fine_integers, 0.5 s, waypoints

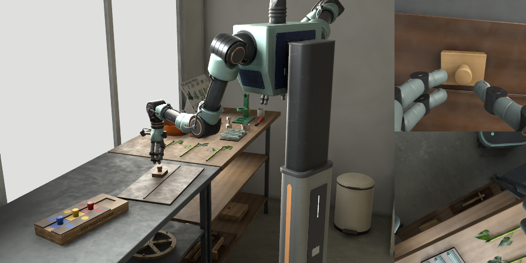R 366 -367 293, 0 0 -100, 0 100 0, 126, tips 0 -75 146, 12 74 147, -12 74 147. L 519 237 89, 0 1 -100, 52 -85 0, 28, tips 0 23 145, 12 -22 147, -12 -22 147. Base. Camera -1079 1358 770, 73 -62 -27, -65 -76 -2
36612,-36669,29307,20,-31390,-34,12610,0,-7490,14558,1151,7366,14673,-1152,7366,14673,51945,23702,8881,-30191,-8501,-23,2765,0,2310,14540,1151,-2166,14682,-1151,-2163,14671,0,0,0

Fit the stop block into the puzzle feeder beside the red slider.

36612,-36614,29327,21,-31389,-34,12610,0,-7487,14560,1151,7360,14675,-1151,7360,14675,52176,22985,8273,-30211,-8570,-4,2791,0,2354,14538,1152,-2159,14675,-1151,-2174,14666,9,-16,-4
